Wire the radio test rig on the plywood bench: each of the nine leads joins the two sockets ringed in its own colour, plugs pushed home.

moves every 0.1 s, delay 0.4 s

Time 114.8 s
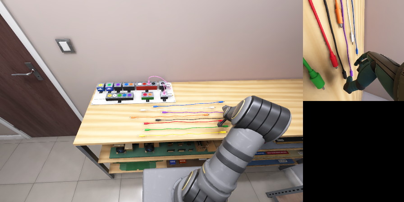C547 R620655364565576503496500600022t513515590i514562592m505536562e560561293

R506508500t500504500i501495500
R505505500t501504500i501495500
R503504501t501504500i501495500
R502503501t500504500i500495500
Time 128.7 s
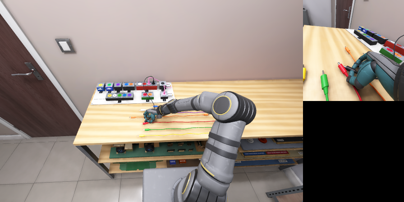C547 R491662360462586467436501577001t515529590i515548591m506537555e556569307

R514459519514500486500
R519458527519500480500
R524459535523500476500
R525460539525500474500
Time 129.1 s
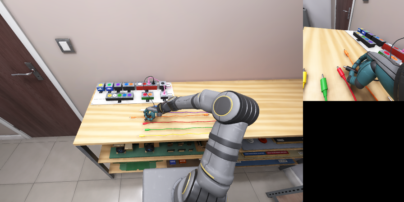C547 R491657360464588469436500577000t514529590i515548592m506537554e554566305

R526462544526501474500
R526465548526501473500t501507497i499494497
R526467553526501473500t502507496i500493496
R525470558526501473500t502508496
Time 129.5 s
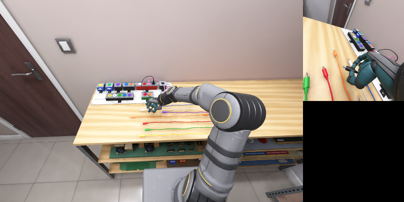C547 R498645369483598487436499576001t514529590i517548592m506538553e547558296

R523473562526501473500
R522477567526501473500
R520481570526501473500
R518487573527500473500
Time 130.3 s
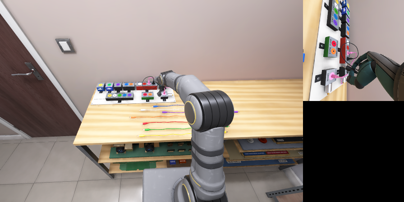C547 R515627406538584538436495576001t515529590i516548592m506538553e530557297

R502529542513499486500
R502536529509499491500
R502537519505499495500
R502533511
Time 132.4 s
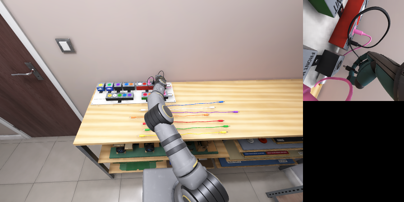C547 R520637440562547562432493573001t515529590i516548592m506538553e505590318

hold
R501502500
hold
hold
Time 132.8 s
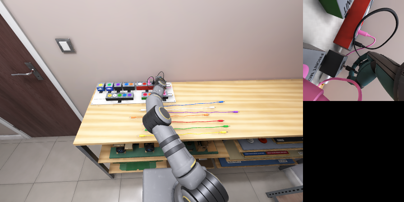C547 R521639440564545562432495573001t515529590i516548592m506538553e503593317

Rt502513493i502487492m500500501
R501502500t503520487i504481486
R501505500t504523484i505479483
R500508500m500500499
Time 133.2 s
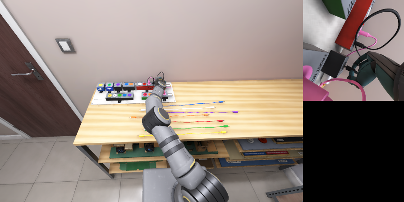C547 R522644439565544562433495574001t515529590i516548592m506538553e502598317

R500510500
R501512500
R501511500t504523484
hold
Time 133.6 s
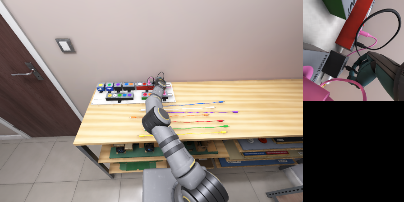C547 R522644439565544562433495574000t515530590i515548592m506538554e502598318

hold
hold
hold
Ri506478482
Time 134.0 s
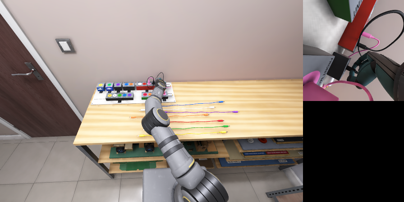C547 R522646439565544562433495574000t514530590i515548592m506538553e502600318

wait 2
R501502500t503512493i503487492
R500496499t500501500i500499500
R495487494t500499500i500501500
R490476489t500498500i500502500
R486461485t500497499i500502499
R483452482498501502500t500495500i499505500m500499502
R484451478494503509500t500490501i499510500m500500505
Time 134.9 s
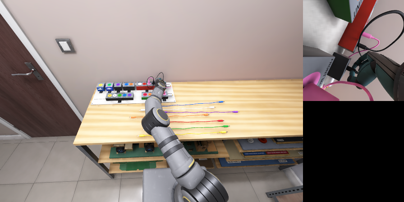C547 R522646439565544562433495574000t513530590i515548592m506538553e502600318

R485456474488505517500t499486502i498514500m500500505
R488468472484506524500t500489501i499511499m500500505
R490477472481506529500t500494500m499500505
R491484473480506531500
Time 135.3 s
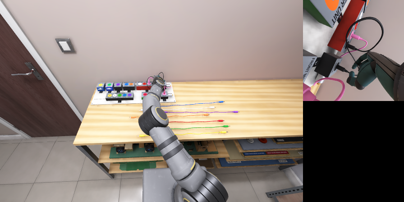C547 R517633436564545562432495573005t513527590i515551592m506537553e500587313

R492488473479507532500m500500503
R493490472479508532500
R495492470478509532500
R497493466478510532500
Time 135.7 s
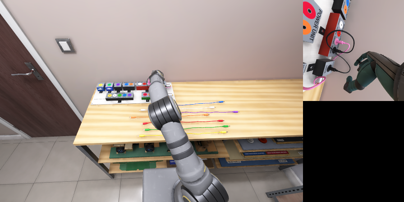C547 R514627427557565550439492579024t513514591i513564591m506537560e510574309

R499496462478512531500e521484488
R501501455479514530500e518481481
R501507449481516530500
R500515446484516532500
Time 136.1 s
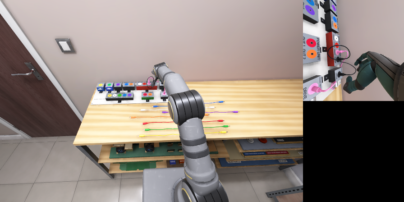C547 R510621418533589530448491585024t513514591i513565591m505537562e523563308

R499522445486515533500
R496526449488512534500
R493527454489509534500
R493522464491506529500
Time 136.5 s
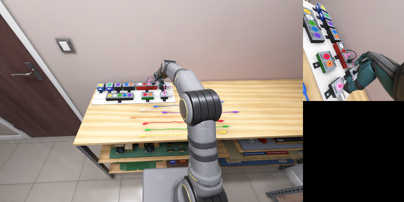C547 R508621404504600506463496593024t513514591i513565591m506537562e530557303

R494516474494504523500
R496509484496503515500
hold
hold
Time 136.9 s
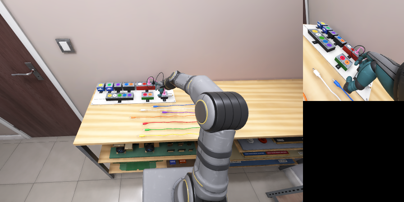C547 R506632388469595494478499598024t513514591i513565591m506537562e537556295

hold
hold
hold
hold
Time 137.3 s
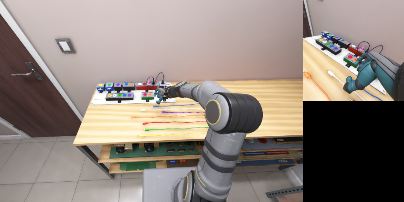C547 R504636381450586491482500598024t513514591i513565591m506537562e542556293

hold
R500500501
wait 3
B499500500
B491503500
B477508500
B462514500
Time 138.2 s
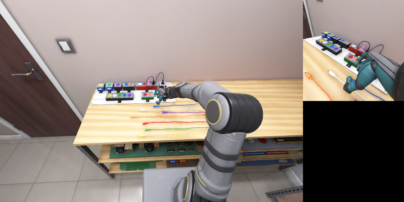C547 R504636381449586491482500598024t513514591i513565591m506537562e542556294

R499498496 B453516500
B452516500
B460514500
B474509500
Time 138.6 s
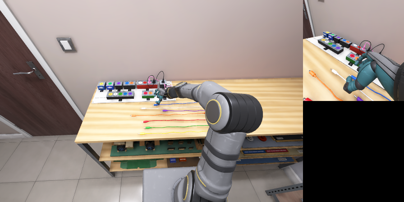C547 R503637378449586491482500598024t513514591i513565591m506537562e542556292

hold
hold
hold
hold
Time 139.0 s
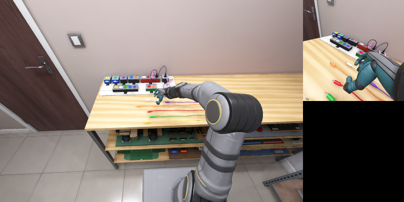C547 R505633378449586491482500598024t513514591i513565591m506537562e544553294

hold
hold
hold
R500510500
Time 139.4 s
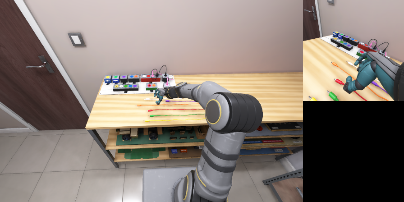C547 R505634379449586491482500598024t513514591i513565591m506537562e544553292

R500521500
R498534500
R496542500
R493542499
R493536499
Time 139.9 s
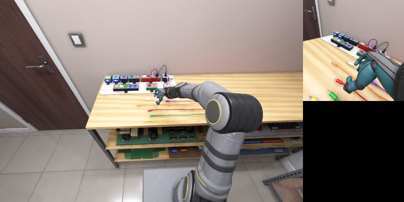C547 R507635381450586491481500598024t513514591i513565591m506537562e547555295

R494524499
hold
R499505499500499500500
R500501500
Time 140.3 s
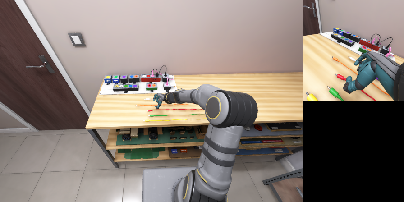C547 R506647381449586490481500598024t513514591i513565591m506537562e550559301

hold
hold
hold
R497506499t501505499i501495500
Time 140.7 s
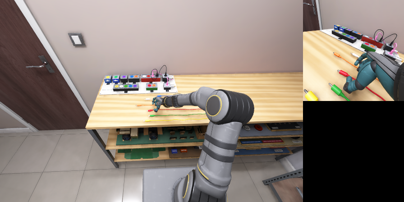C547 R505653381450586490481500598024t513514591i513565591m506537562e552562304

R493512498500501499500
R490517498i500495500
R489518498t500502500i500495500
R491515498500500499500i500495500
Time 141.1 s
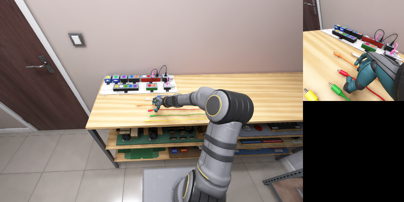C547 R505653381450586490480500598024t513514591i513565591m506537562e552562304

R493512499t500502500i501495500
R495508499t500503500i500495500
R497506500t500504500i500495500
R498505500t500504500i500495500
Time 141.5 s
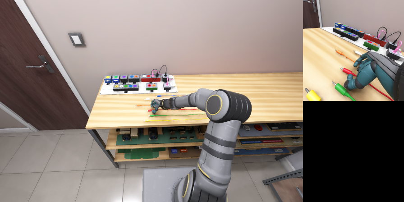C547 R502658380450586490481500598016t514519590i514558591m506537562e554564307

Rt500503500i500495500
Rt501503500i501495500
Rt501503500i501495500
R500500500t500503500i500495500
